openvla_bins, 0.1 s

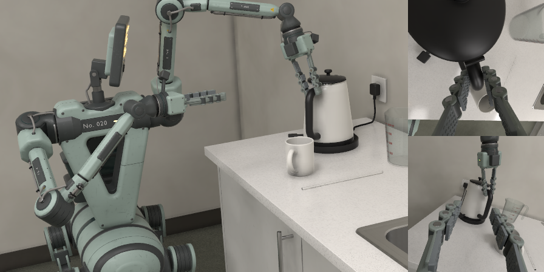R 30 -116 1842, 89 -18 42, 45 18 -88, 53. L 324 -138 1912, 34 94 7, 71 -21 -67, 24. Camera 642, -8 -95 -28

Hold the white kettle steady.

145 133 136 129 128 128 117 125 127 132 128 140 131 0
